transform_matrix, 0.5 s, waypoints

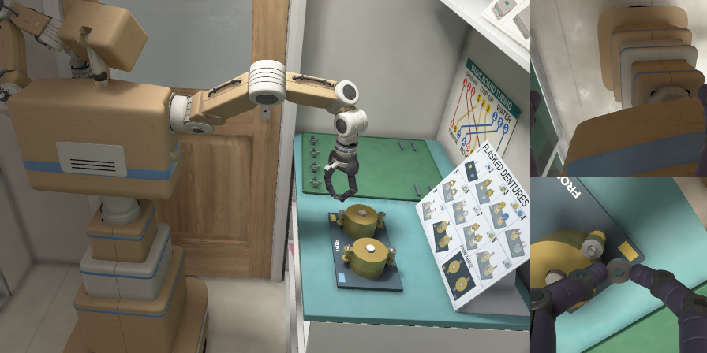R -92 -700 123, 0 1 -100, 65 76 1, 16, tips 0 -16 145, 0 16 146. L 185 129 172, 0 0 -100, 0 -100 0, 126, tips 0 75 146, 0 -74 147. Base. Camera -1135 -532 895, 82 4 -57, 7 -100 4
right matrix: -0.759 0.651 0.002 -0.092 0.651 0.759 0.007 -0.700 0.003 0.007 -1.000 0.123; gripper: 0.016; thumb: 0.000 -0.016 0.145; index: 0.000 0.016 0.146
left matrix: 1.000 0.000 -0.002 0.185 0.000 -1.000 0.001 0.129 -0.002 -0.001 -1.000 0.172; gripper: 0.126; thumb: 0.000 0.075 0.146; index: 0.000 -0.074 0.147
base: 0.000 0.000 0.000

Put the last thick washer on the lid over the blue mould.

right matrix: -0.490 0.871 -0.004 -0.215 0.871 0.491 0.007 -0.715 0.008 0.000 -1.000 0.123; gripper: 0.001; thumb: 0.000 -0.010 0.143; index: 0.000 0.008 0.143
left matrix: 1.000 0.000 -0.002 0.184 0.000 -1.000 0.002 0.129 -0.002 -0.002 -1.000 0.172
